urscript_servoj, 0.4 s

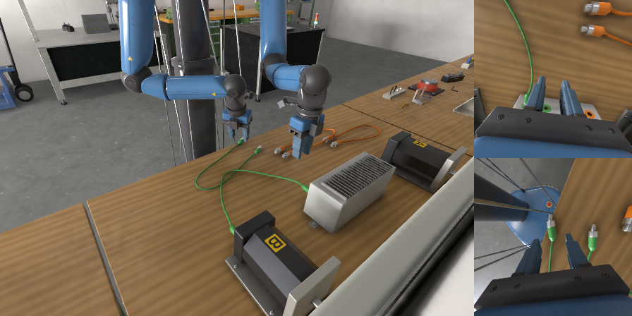R joints -45 -20 116 16 -92 104, 208 0 47, -15 24 -96, 84 54 0, 45. L joints -25 13 94 0 -107 24, 473 36 111, 1 0 -100, 0 100 0, 29. Torso joints 777. Base. Camera 866 -513 546, -64 49 -59, 59 80 2
servoj([-0.7940, -0.3505, 2.0174, 0.2727, -1.5986, 1.8079]) # right
rq_move(132) # right
servoj([-0.4304, 0.2245, 1.6442, -0.0065, -1.8643, 0.4272]) # left
rq_move(176) # left
set_torso([0.777])
set_base([0.000, 0.000, 0.0000])

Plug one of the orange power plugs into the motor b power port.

servoj([-0.8707, -0.3501, 1.9192, 0.2855, -1.4748, 1.8672]) # right
rq_move(241) # right
servoj([-0.4313, 0.2237, 1.6457, -0.0068, -1.8644, 0.4280]) # left
